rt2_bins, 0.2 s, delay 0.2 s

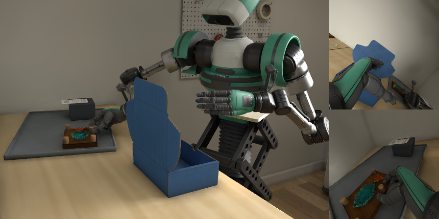R 531 -309 38, 76 -23 -61, -28 -96 1, 21, tips 16 22 124, 15 72 125, 6 44 72, -10 41 62, -21 39 58. L 406 124 211, 20 -97 -15, -96 -16 -22, 96, tips 15 12 123, 21 -106 124, 4 -106 125, -13 -107 122, -28 -104 102. Base. Camera 1221 654 430, -73 -63 -26, -66 75 1

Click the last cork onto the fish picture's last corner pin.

0 128 129 130 131 146 140 230 128 119 131 127 135 130 128 128 131 128 128 130 128 128 130 128 128 128 128 128 128 0 128 128 128 128 128 128 128 128 128 128 128 128 128 128 128 128 128 128
